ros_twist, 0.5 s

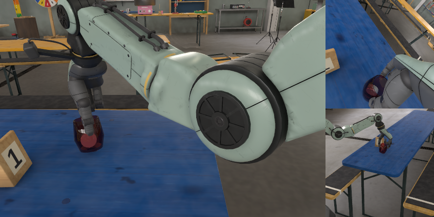R 591 483 843, -23 -9 -97, 90 36 -24, 37, tips 20 16 149, 19 94 150, 8 52 79, -13 49 71. Camera 61 302 1116, 91 0 -41, -1 -100 -2

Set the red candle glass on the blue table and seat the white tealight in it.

twist: {linear: {x: 0.001, y: 0.001, z: 0.011}, angular: {x: -0.10, y: 0.26, z: 0.02}}
gripper: {position: 0.023}
thumb: {thumb_x: 0.000, thumb_y: 0.000, thumb_z: 0.000}
index: {index_x: 0.000, index_y: 0.000, index_z: 0.000}
middle: {middle_x: 0.000, middle_y: 0.004, middle_z: -0.004}
ring: {ring_x: 0.000, ring_y: 0.002, ring_z: -0.005}
